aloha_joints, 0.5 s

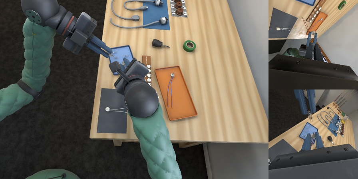R joints 60 20 -51 111 -122 63 -39, 763 166 157, 38 79 -48, 75 4 66, 16. L joints 41 25 -3 123 -110 100 120, 723 208 213, 47 -68 -56, 75 -3 67, 7. Torso joints 489. Camera 546 -77 643, 34 27 -90, 75 -65 9
[0.712, 0.434, -0.047, 2.148, -1.924, 1.743, 2.086, 0.07, 1.039, 0.342, -0.883, 1.939, -2.126, 1.107, -0.678, 0.14, 0.489]

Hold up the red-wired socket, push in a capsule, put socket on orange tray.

[0.699, 0.451, -0.094, 2.119, -1.941, 1.677, 2.061, 0.00, 1.052, 0.332, -0.885, 1.942, -2.151, 1.109, -0.668, 0.00, 0.488]
